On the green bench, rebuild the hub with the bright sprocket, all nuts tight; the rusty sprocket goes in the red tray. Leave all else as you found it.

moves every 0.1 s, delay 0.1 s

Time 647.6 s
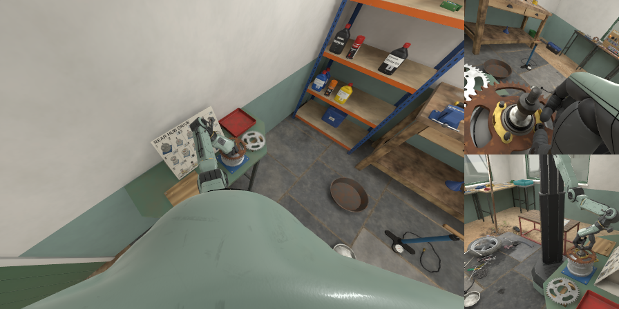C558 R500707383514599509586492450005t522539629i524574631m508553587r487548578e485640308 E497558

R499501501499516501500m500500502
R499500501499515500500
R499501501500515500500
R500501501500515501500
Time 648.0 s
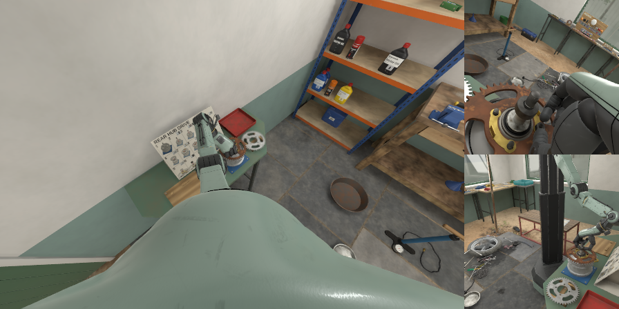C558 R499707383516599505572492431005t522540629i524574631m508552589r487548579e484629318 E497558

R500500500500510501500
hold
hold
hold
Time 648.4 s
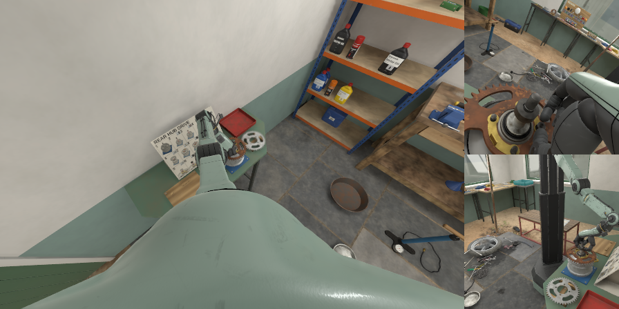C558 R499707383516599504565492425005t522540629i524574631m508552589r487548579e484624323 E497558

hold
Rt500502500i500497500
R500500500500499500500t500505500i500494500
R500500500500498500500
R500500500500497500500t500504500i500499500
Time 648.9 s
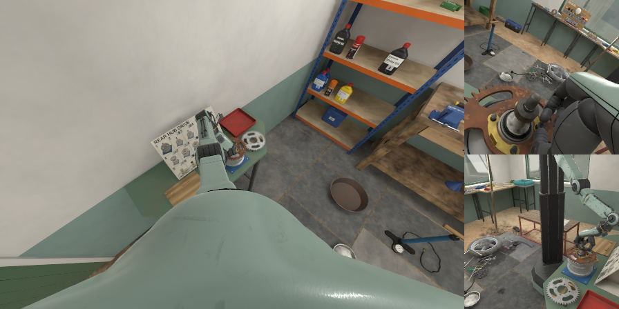C558 R499707383516599504566492425000t522542629i524571632m508552589r487548579e485625322 E497558

R500501500500493500500t500501499i500497498
R501501500500487500500t500502497i501495497m500500498r500501498
R501501499500482500500m500500496r500500497
R501501499500478500500r500500497
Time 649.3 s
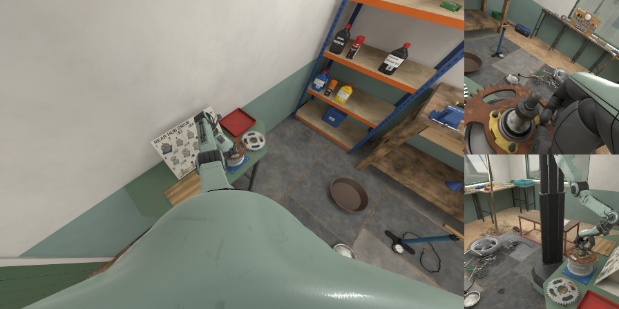C558 R499707383515599506576492436000t522542629i524570631m508553588r487549578e485634314 E497558

R501501499500477499500t501504499m500500496r500500497
R501501499500475499500i501495498m500500497r500501497
R501501500500471500500t501506498i501495498m500500497r500501497
R502501499501468500500t501506497i501494497m500500497r500501497
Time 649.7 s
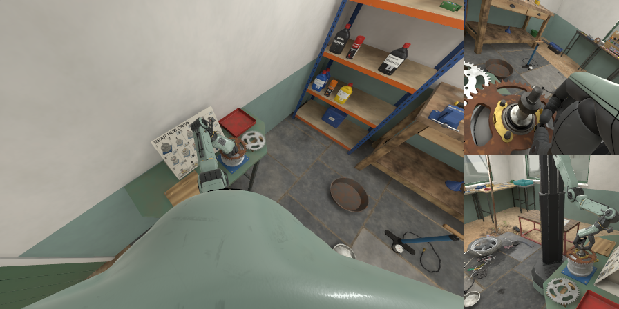C558 R500707383512599510594492468000t522542629i524570631m508553583r487549574e487647299 E497558

R502501500501464500500
R502501500500460499500t501508496i501493496m500501497r500501497
R502501500501468499500
R501501500501484499500t501509496i502492496m500501497r500501498
